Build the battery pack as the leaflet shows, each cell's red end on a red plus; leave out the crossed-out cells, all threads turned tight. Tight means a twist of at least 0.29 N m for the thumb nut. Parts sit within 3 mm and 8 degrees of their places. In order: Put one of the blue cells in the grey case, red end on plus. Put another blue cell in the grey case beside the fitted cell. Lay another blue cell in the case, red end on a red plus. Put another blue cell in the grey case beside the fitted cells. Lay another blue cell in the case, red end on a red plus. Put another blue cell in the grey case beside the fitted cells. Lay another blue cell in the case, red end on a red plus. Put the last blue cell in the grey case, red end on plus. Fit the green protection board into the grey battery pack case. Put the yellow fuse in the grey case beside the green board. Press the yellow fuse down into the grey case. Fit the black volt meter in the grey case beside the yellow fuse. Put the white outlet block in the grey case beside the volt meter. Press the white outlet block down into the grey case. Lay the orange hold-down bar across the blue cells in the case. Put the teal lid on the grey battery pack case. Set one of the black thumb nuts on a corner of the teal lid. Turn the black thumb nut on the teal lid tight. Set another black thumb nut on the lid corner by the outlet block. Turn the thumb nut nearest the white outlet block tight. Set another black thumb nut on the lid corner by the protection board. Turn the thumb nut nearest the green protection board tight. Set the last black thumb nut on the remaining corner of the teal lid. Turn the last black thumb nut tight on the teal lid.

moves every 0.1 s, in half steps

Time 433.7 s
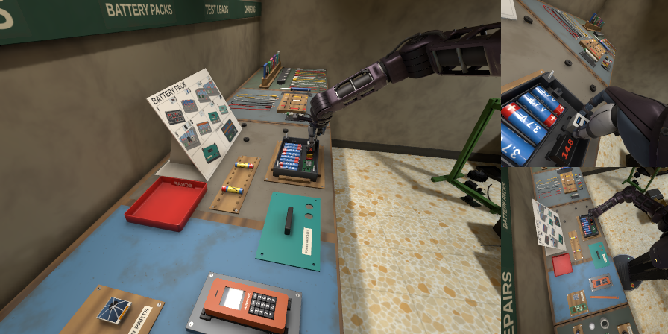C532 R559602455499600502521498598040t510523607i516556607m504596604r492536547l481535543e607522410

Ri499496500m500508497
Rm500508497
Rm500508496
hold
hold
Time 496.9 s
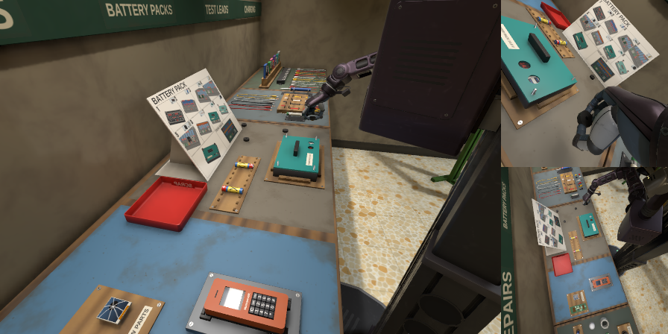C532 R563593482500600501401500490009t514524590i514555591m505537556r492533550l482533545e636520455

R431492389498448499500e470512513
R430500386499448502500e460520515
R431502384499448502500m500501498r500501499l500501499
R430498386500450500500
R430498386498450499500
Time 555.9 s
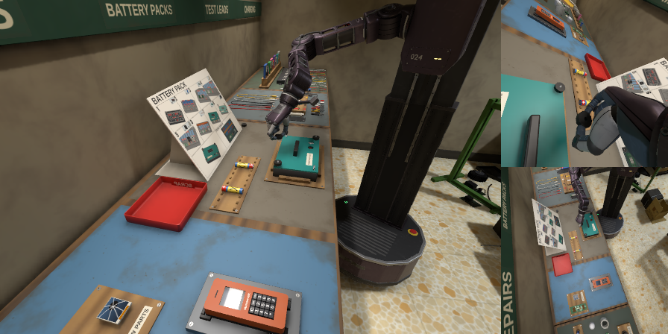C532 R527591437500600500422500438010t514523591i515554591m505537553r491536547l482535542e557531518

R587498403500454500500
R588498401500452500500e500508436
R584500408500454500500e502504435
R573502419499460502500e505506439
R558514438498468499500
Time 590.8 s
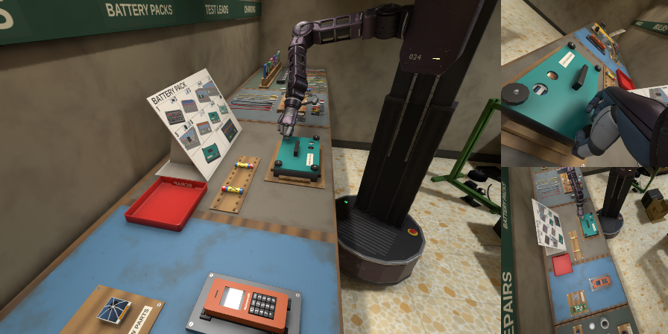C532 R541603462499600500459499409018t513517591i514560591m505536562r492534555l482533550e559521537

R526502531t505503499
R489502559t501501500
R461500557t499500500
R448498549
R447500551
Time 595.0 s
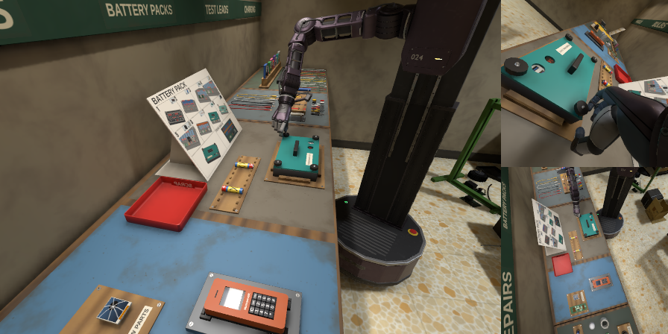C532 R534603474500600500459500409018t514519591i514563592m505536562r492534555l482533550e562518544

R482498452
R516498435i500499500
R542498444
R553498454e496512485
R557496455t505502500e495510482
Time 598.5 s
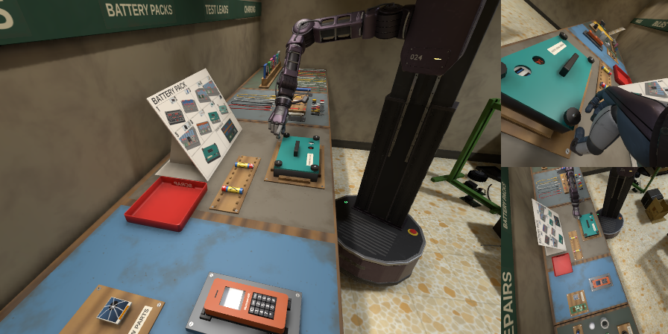C532 R531603468500600500459500409017t514519590i514561591m505536562r492534555l482533550e560519538

R535498476
R523498484498500499500
Rt509501500
Rt511501499
R515498485t512502499
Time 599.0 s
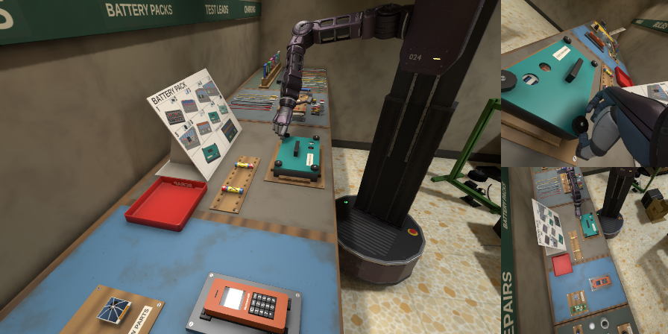C532 R535603466500600500459500409019t506517591i514561591m505536562r492534555l482533550e560520538

R531498470t514502499
R545498457t515503498
R538496479t517505497
R507500518t509505497
R481502542t496501500
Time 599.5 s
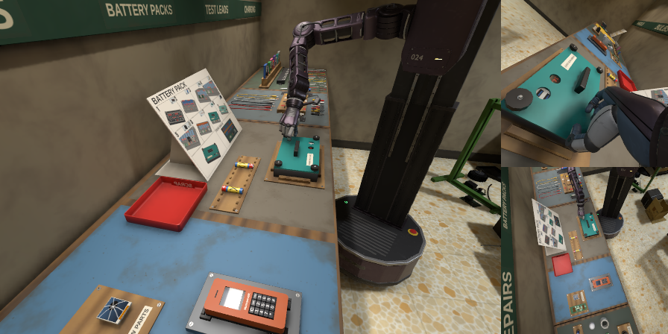C532 R541603463500600500459500409016t522519589i514561591m505536562r492534555l482533550e560521539

R474500534t493499501
R482498516t494499501
Rt497499501
hold
hold
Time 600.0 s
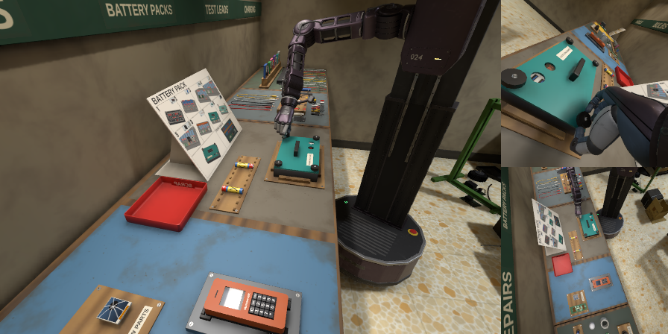C532 R537603468500600500459500409017t515519590i514561591m505536562r492534555l482533550e561520541

R501498498t500505500i500495500
hold
R502500496i500495500
Rt499498500i500499500
Rt500506498i501493497m500500499r500500499l500500499
Rt502515494i503486493m500500497r500500497l501500498
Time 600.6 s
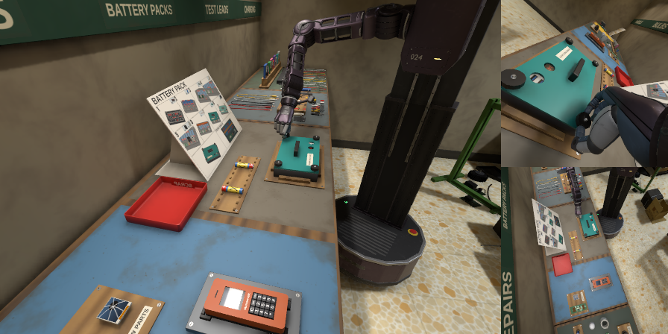C532 R537603468500600500459500409012t514521590i514556591m505536562r492534555l482533550e561520541

Rt503521490i504482489
Rt502520490m500500497r500500498l501500498
Rt503521489i504481489m500500497r500500498l501500498
Rt503521489r500500498
R501500498500502500500m500500497r500500498l500500498
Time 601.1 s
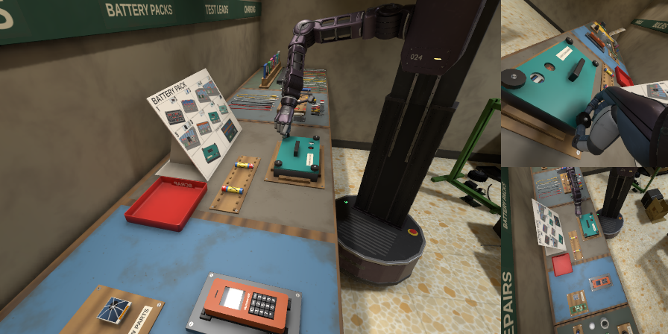C532 R537603468500600500459500409010t514523591i514555591m505536557r492534551l483533547e561520541

R501500498500512500500i504480489r500500498l500500498
R503500499500524500500
R503500499500530500500m500500498r500501498l500501498
R503500499500532500500
R501500498500532500500
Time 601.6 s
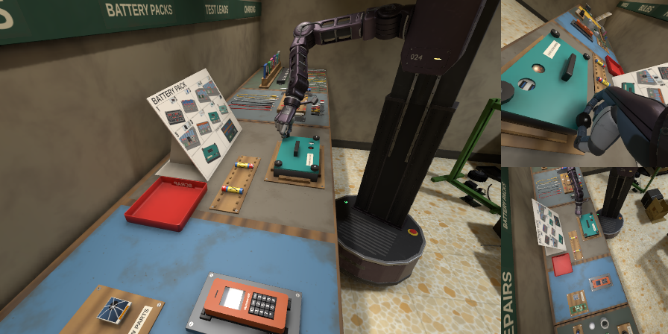C532 R537603468500600500440500420010t511523591i516555592m505536554r492535548l482534544e561522541

R501500498500534500500t506521488m500501499r500501499l500501499
R501500498500532500500
R500500500500532500500e496504489
R502500501500532500500
R502500501502534501500
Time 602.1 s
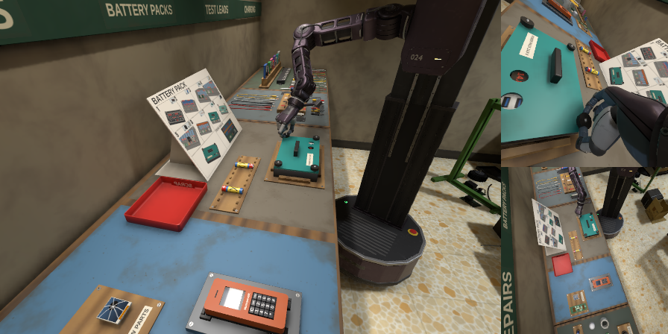C532 R537603467500600499420500440010t509523591i516555592m505537553r492535548l482534543e561523540

R502500501502532501500
R502500501500532500500t510521488r499501499l500501500
R502500501500532500500
R502500501501534498500
R501500498501534498500
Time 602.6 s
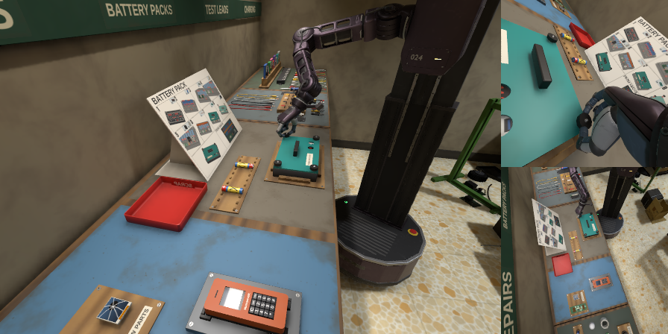C532 R537603468500600500406500465010t509524591i516555592m505537553r491536547l482535543e560526536

R501500498500532500500t511521487
R502500501
R502500501502508501500
Rt513522487
hold
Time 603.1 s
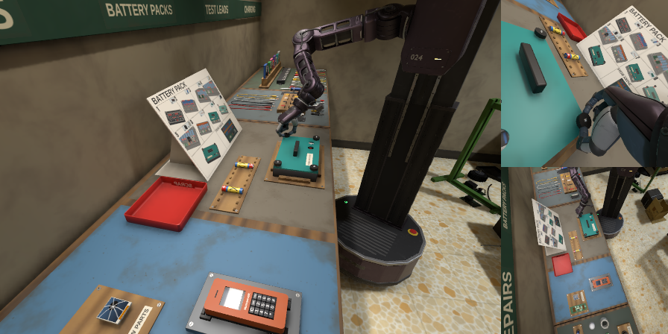C532 R537603468500600500403500475010t509523591i516555592m505537553r491536547l482535543e560528534

Rt510517491i501484491
Rt504506498i500494498
Rt499499500i499501500
Rt498497500i499503500
Rt499495500i499506500
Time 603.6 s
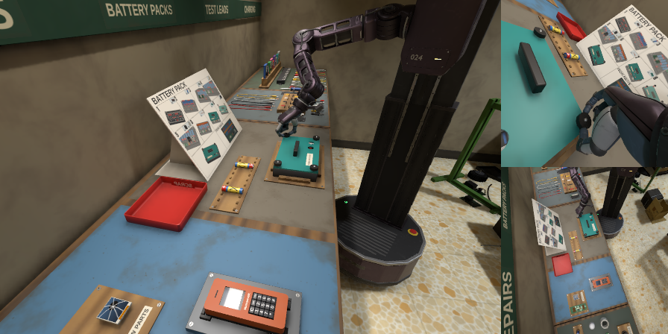C532 R537603468500600500403500476013t508521591i517557592m505537553r491536547l482535543e560528534

R501500498t501485501i498518501m500499504r500499504l500498502
Rt503481506i497519507m500500505r500499503l500499502
Rt503486506m500500505r500498505l501498504
Rt503494504i498505504m500500505r500500503
Rt502498502m500500504r500501503l500500501
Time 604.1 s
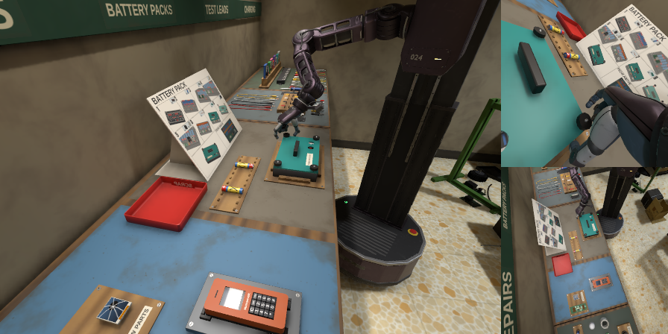C532 R537603468500600500403500476041t511503597i513577599m505537560r491535552l482533547e560528534

Rm500500503r500500502l500500501
Rr500500502l500500501
R503498499
R503494499t501500500r500500501l500500501
R503488499r500499501l500500501
R502462501l501500501
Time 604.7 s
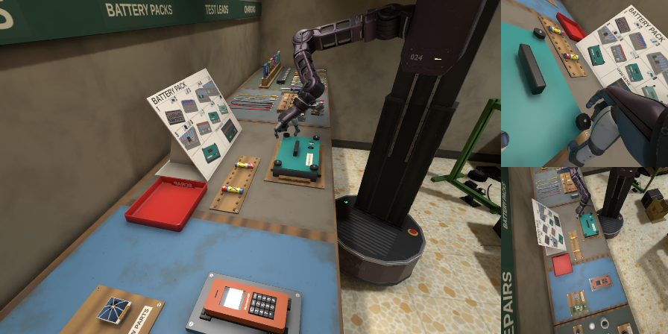C532 R537602468500600500403500476042t512502598i513576599m505537562r491535555l482533549e560527534

R503430499l501500501
R507400499
R514388502l500500501
R528392506
R541408507e503456519
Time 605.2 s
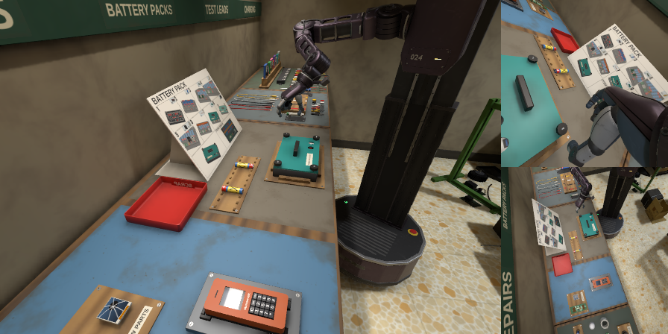C532 R540578468500600500403500476042t513502598i513576599m505537562r491534555l482533550e561519541

R545440507e497448507
R546470505
R537488505
R523494503
hold
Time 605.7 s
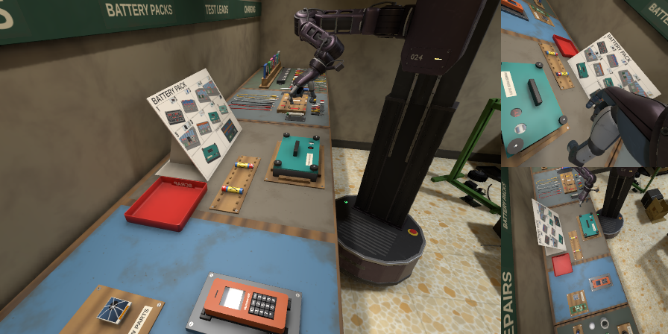C532 R549569470499600500403499476042t513502598i513576599m505537562r491534555l482533550e560509541

hold
hold
hold
Re501492503
hold
Re501490503
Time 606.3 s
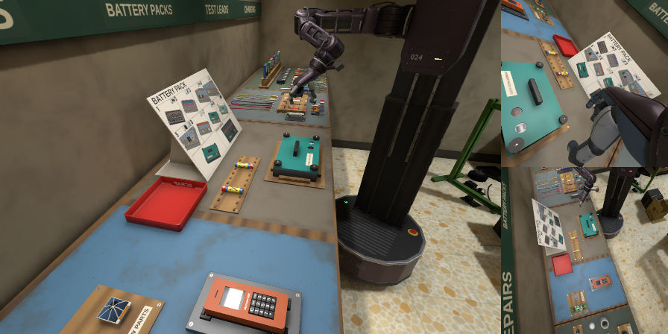C532 R549569470500600500403500476042t513502598i513576599m505537562r491534555l482533550e560508541

hold
hold
hold
hold
hold
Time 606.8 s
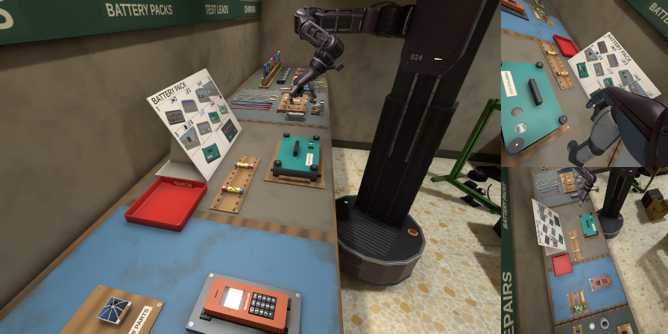C532 R549569470500600500403500476042t513502598i513576599m505537562r491534555l482533550e560508541

hold
hold
hold
hold
hold
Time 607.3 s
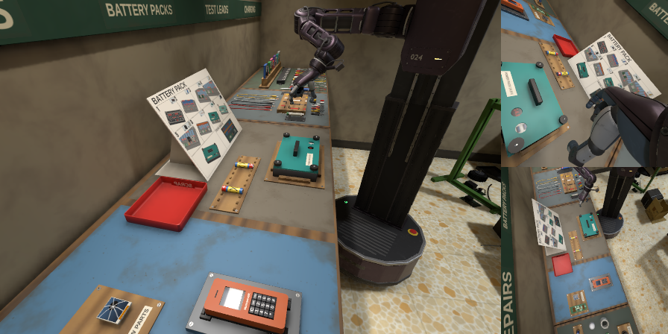C532 R549569470500600500403500476042t513502598i513576599m505537562r491534555l482533550e560508541

done
